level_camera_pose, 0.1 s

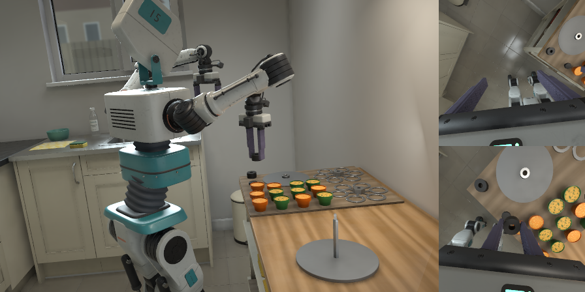R 116 369 1429, 0 100 1, 66 1 -75, 41. L -65 207 1720, 0 100 0, 68 0 -73, 128. Base. Camera 1373, -2 22 98, 100 8 0
R529592607500600501566501425041 L484552680500600500568500427128 B500500500

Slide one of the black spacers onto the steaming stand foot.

R531583598500600500566500425035
